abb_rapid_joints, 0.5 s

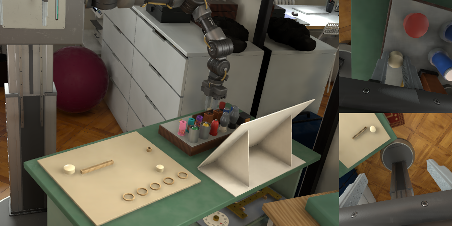R joints 131 11 -86 112 -84 41 -165, 383 -53 509, 0 0 -100, 0 -100 0, 110. L joints 81 98 -126 83 -45 6 8, 189 731 65, 0 0 -100, 94 35 0, 25. Torso joints 889. Base. Camera 1734 -133 925, -82 36 -46, 34 93 12
T_ROB_R: MoveAbsJ [130.8,10.7,-85.9,111.7,-84.2,41.4,-165.3], vmax, fine, tool0;
T_ROB_R: g_MoveTo 110.0;
T_ROB_L: MoveAbsJ [81.0,97.7,-126.2,82.7,-45.4,6.4,7.6], vmax, fine, tool0;
T_ROB_L: g_MoveTo 25.1;
Set_torso [888.7];
Set_base [0.0,0.0,0.0];

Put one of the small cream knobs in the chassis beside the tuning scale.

T_ROB_R: MoveAbsJ [130.8,10.4,-86.0,111.4,-84.2,41.4,-165.4], vmax, fine, tool0;
T_ROB_L: MoveAbsJ [80.4,96.9,-127.2,81.9,-43.9,7.1,7.9], vmax, fine, tool0;
T_ROB_L: g_MoveTo 1.2;
Set_base [0.0,0.1,0.0];
